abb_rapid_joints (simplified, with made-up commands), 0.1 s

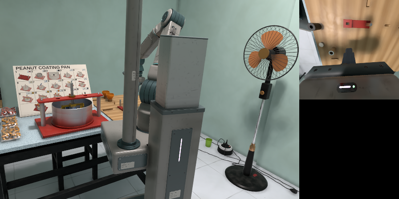R joints 48 31 51 119 -34 46 -88, 486 -53 112, 0 -1 -100, 93 36 0, 0. Torso joints 401. Base. Camera -785 361 489, 89 -36 -29, -35 -93 7
MoveAbsJ [47.8,30.6,50.5,118.6,-33.8,45.9,-87.5], v10, fine, tool0;
g_MoveTo 0.0;
Set_torso [400.9];
Set_base [0.0,0.0,0.0];

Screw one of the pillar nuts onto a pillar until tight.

MoveAbsJ [47.8,31.1,50.2,118.3,-33.9,45.9,-87.5], v20, fine, tool0;
g_MoveTo 0.7;
